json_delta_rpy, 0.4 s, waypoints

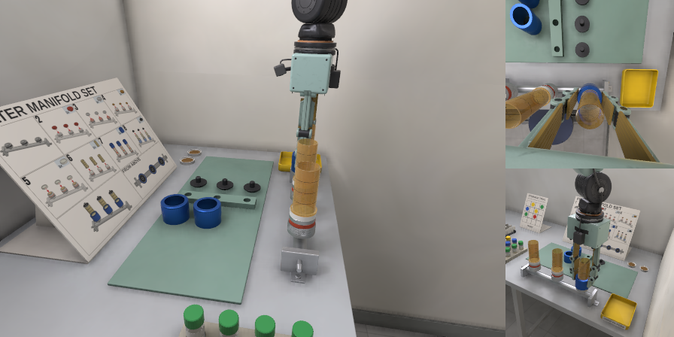R 550 -429 109, 0 0 -100, -14 -99 0, 58. Camera 582 267 389, 13 -90 -43, -99 -15 2

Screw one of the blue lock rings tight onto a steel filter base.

{"arm": {"position": {"x": -0.4, "y": 0.2, "z": -0.1}, "rotation": {"roll": 0.0, "pitch": 0.0, "yaw": -14.2}, "grip": 0.28}}
